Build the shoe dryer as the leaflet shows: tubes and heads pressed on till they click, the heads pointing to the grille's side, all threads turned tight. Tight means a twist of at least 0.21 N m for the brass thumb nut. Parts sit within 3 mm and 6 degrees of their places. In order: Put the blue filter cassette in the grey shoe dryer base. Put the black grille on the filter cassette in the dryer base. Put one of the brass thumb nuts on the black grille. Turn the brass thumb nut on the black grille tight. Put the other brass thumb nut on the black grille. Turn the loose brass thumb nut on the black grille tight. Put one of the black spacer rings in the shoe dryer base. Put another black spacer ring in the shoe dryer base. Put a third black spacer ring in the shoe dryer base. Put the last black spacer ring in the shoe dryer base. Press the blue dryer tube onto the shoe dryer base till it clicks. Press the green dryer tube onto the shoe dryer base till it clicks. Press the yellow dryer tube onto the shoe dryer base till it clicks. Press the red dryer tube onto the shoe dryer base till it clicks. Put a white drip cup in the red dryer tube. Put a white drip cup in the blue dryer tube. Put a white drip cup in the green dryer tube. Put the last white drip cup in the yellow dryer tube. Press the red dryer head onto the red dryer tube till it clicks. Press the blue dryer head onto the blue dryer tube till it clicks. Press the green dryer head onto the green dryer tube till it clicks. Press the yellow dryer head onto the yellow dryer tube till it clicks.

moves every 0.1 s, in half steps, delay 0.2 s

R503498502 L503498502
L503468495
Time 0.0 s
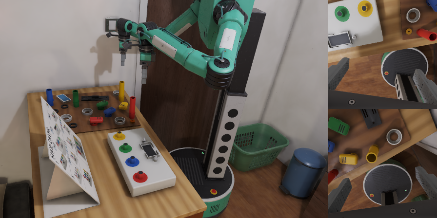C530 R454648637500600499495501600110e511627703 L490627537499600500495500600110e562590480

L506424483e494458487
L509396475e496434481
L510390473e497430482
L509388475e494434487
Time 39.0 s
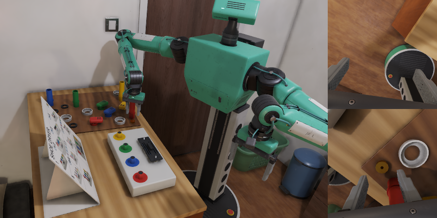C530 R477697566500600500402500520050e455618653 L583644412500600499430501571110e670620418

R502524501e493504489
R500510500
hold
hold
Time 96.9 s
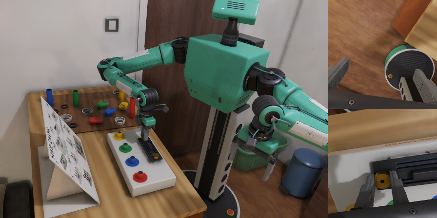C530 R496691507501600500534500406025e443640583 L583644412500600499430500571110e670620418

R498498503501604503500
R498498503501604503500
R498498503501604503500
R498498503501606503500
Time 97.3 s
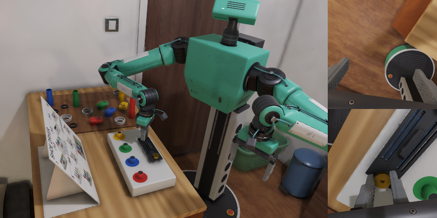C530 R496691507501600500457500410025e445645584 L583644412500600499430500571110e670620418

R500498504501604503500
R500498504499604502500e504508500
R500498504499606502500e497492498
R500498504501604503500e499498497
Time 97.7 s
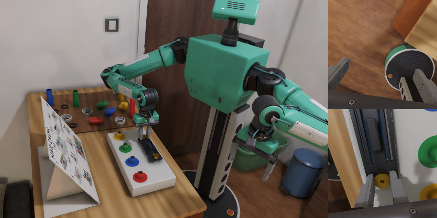C530 R496691507501600500406501467025e448652585 L583644412500600499430500571110e670620418

R500498504501604503500e498496496
R500498504501604503500
R500498504501606503500e499500497
R501498506501604503500e498494496
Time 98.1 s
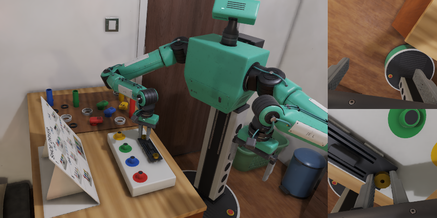C530 R496691507501600500410501544025e447651585 L583644412500600499430500571110e670620418

R502498504499604502500
R502498504500604500500e499498497
R502498504500606500500e498494496
R501498503499598502500
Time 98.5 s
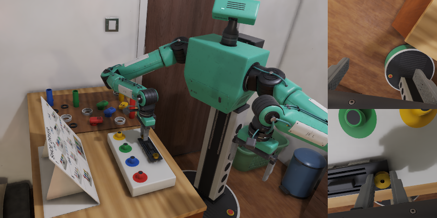C530 R496691507500600500468500595025e448652585 L583644412500600499430500571110e670620418

R501498503500560500500
R501498503500522500500
hold
hold
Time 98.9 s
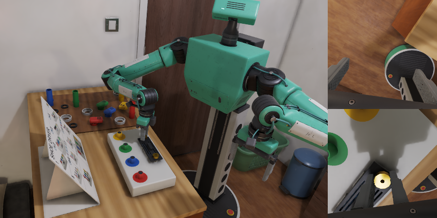C530 R496691507500600500533500595025e448653586 L583644412500600499430500571110e670620418

R502498501500498500510
hold
hold
hold
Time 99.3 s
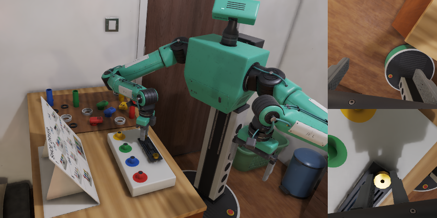C530 R496691507500600500534500594035e448653585 L583644412500600499430500571110e670620418

R500500504500494500500
R498500503500454500500
R498498503500412500500
R498498503500394500500e484466495
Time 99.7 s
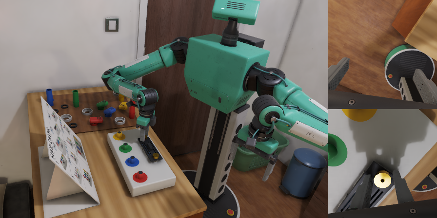C530 R496691507500600500532500595035e448653585 L583644412500600499430500571110e670620418

R501498503500390500500
R501498503501390498500
R501500503501390498500
R500500504501390498500
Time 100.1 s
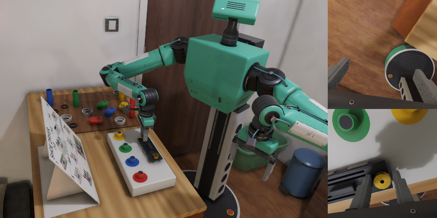C530 R496691507500600500460500592035e445647584 L583644412500600499430500571110e670620418

R501498503501390498500e489468495
R501498503501390498500
R499498502500388500500
R501500503499388497500
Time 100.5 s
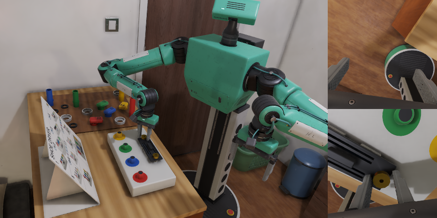C530 R496691507500600500405500532035e443641584 L583644412500600499430500571110e670620418

R501498503501390498500
R499498502500390500500
R501498503500388500500e493472493
R501498503501390498500
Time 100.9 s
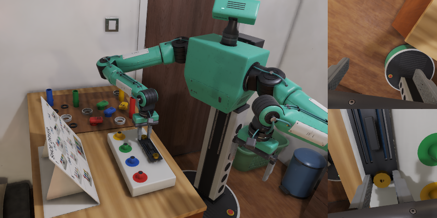C530 R496691507500600500413500451035e442636583 L583644412500600499430500571110e670620418

R501498503501390498500
R501500503499390497500
R501498503499388497500
R500498504500390500500e495474492
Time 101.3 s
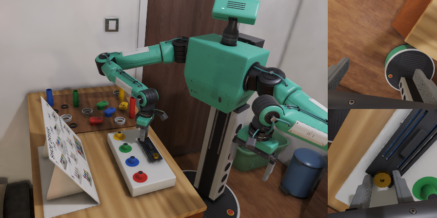C530 R496691507500600501478500402035e440631581 L583644412500600499430500571110e670620418

R499498502500390500500
R501500503501390498500
R501500503501398498500
R501498503499436497500
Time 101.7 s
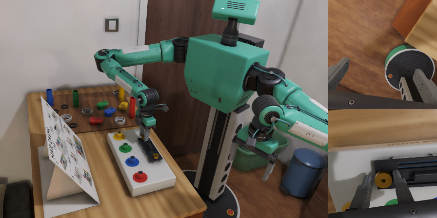C530 R496691507500600500558500419035e439626580 L583644412500600499430501571110e670620418

R499498502500476500500
hold
R501498503500502500494
hold
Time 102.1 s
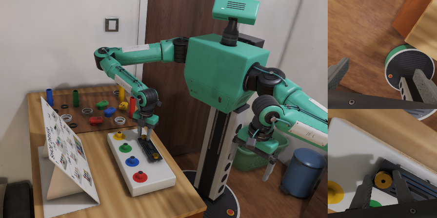C530 R496691507500600500590500456035e439623580 L583644412500600499430500571110e670620418

R501498503500500500494
hold
R498500503500500500494
hold
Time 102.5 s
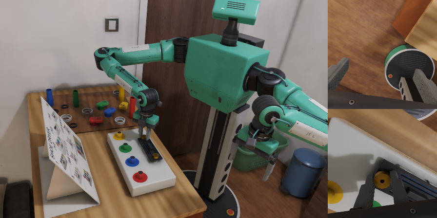C530 R496691507500600501590500456026e439623579 L583644412500600499430500571110e670620418

R498500503499508502494
R498500503499548502500
R498500503499588502500
R498500503499608502500e502516504
R500500504499612502500
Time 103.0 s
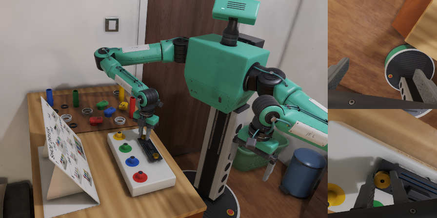C530 R496691507500600500582500443026e439624580 L583644412500600499430500571110e670620418

R498500503499612502500
R498500503499612502500
R498500503501610503500
R498498503501612503500e503518502
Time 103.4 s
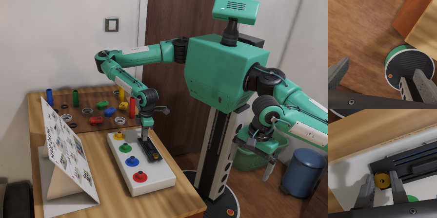C530 R496691507500600500515500401025e440629581 L583644412500600499430500571110e670620418

R498498503499612502500
R498498503499610502500
R498498503501610503500
R498498503501612503500e506520501
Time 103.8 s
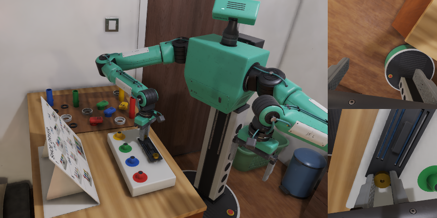C530 R496691507501600500436500423025e441633582 L583644412500600499430500571110e670620418

R498498503501612503500
R498498503499612502500
R498498503500612504500
R498498503501610503500
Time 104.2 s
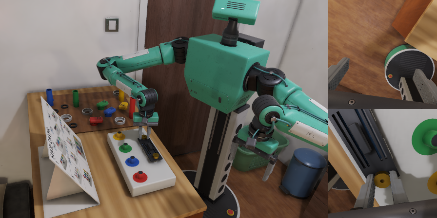C530 R496691507501600500400501495025e442639583 L583644412500600499430500571110e670620418

R498498503501612503500e509522501
R498498503501612503500
R498498503501612503500
R498498503501610503500
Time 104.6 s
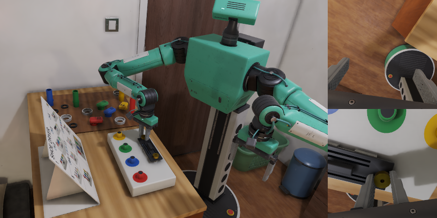C530 R496691507501600500430500571025e444645584 L583644412500600499430500571110e670620418

R498498503501610503500e512526500
R498498503499602502500
R498498503499564502500
R498498503501524503500
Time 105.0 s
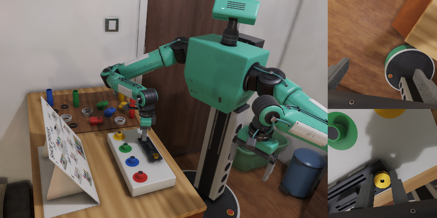C530 R496691507501600500506500600025e447651585 L583644412500600499430500571110e670620418

hold
hold
R498498503499498502510
hold
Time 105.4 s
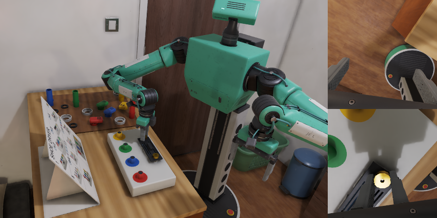C530 R496691507500600500535500594025e448653585 L583644412500600499430500571110e670620418

hold
hold
R502498501500492500500
R502498501501454498500
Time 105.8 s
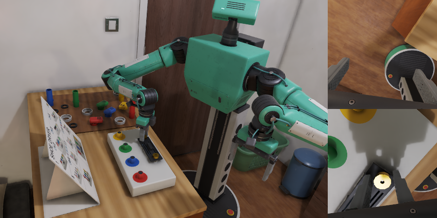C530 R496691508500600500534500594035e448653586 L583644412500600499430501571110e670620418

R501500503501412498500
R501500503500394500500
R501498503500390500500e484464495
R500498504501388498500
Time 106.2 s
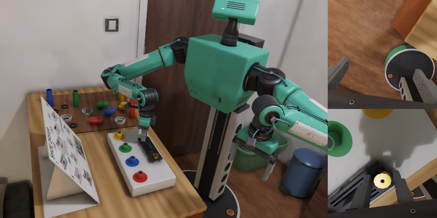C530 R496691507500600500501500600035e447651585 L583644412500600499430500571110e670620418

R499498502501390498500
R499500502499390497500
R501498503501390498500
R501498503501388498500
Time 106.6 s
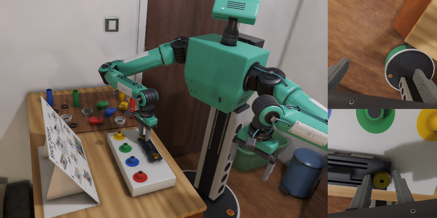C530 R496691507500600500426500567035e444644584 L583644412500600499430500571110e670620418

R501498503500390500500e490470494
R501500503500390500500
R501498503501390498500
R501498503501390498500
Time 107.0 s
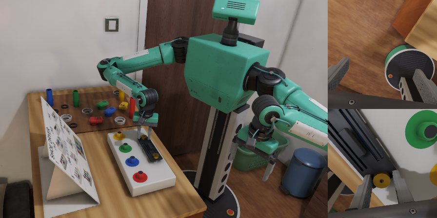C530 R496691507500600500400500490035e442638583 L583644412500600499430500571110e670620418

R501498503499388497500
R501498503499390497500
R499500502500390500500e493472493
R499500502500390500500
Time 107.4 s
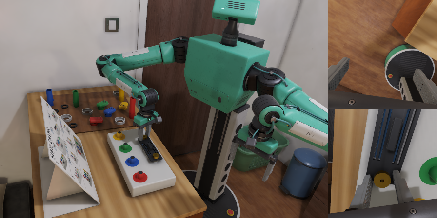C530 R496691507500600500441500420035e441633582 L583644412500600499430500571110e670620418

R501498503501388498500
R501498503501388498500
R501498503499390497500
R501498503499390497500
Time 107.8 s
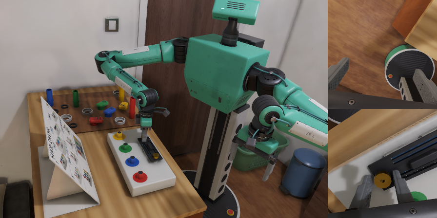C530 R496691507500600500520500402035e440628581 L583644412500600499430500571110e670620418

R500498504500398500500
R501498503500436500500
R499498502500476500500
R499500502
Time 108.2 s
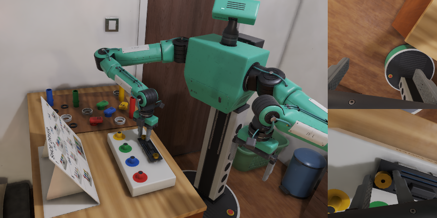C530 R496691507500600500585500447035e439624580 L583644412500600499430500571110e670620418

R501500503500500500494e498494499
hold
R501498503500502500494
hold
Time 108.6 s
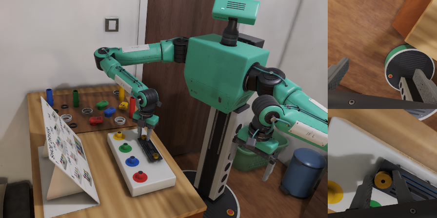C530 R496691507500600501590500456029e439623579 L583644412500600499430500571110e670620418

R498498503500500500494
hold
R498498503499508502494
R498498503499548502500
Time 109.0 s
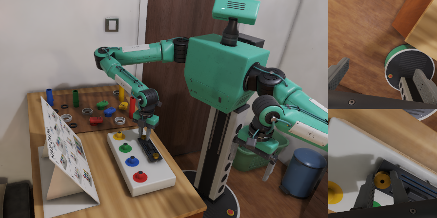C530 R496691507500600501590500456026e439623579 L583644412500600499430500571110e670620418

R498498503499588502500
R498498503499608502500
R498498503499612502500
R498498503499612502500e503514502
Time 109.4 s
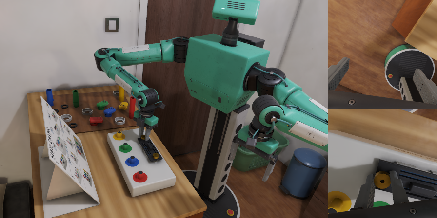C530 R496691507500600500570500429025e439625580 L583644412500600499430500571110e670620418

R498498503501612503500
R498498503501612503500
R498498503499612502500
R498498503499612502500
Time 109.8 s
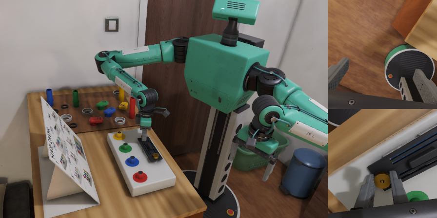C530 R496691507501600500494500400025e440629581 L583644412500600499430500571110e670620418

R498498503501612503500
R498498503501612503500e506520501
R498498503501610503500
R498498503501610503500
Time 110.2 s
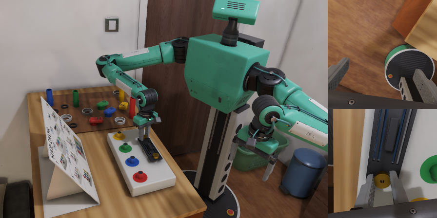C530 R496691507501600500422501438025e441635583 L583644412500600499430500571110e670620418

R498498503501612503500
R498498503501610503500e506522501
R498498503501610503500
R498498503501612503500
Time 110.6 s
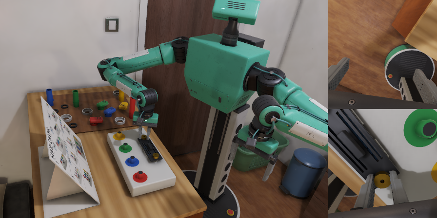C530 R496692507501600500401501517025e443640584 L583644412500600499430500571110e670620418

R498498503501612503500
R499498502501612503500
R499498502501610503500e512524500
R499498502501610503500
